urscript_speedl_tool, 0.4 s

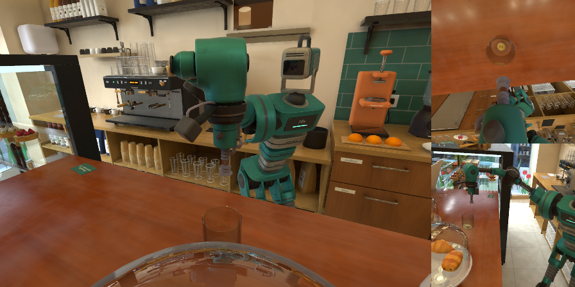R 13 188 346, 0 100 0, -94 0 35, 40. Camera 345, -1 35 94, 100 2 0

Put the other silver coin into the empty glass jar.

speedl(in_tool([-0.079, 0.002, -0.071, 0.00, 0.00, 0.00]), a=5)
rq_move(0)
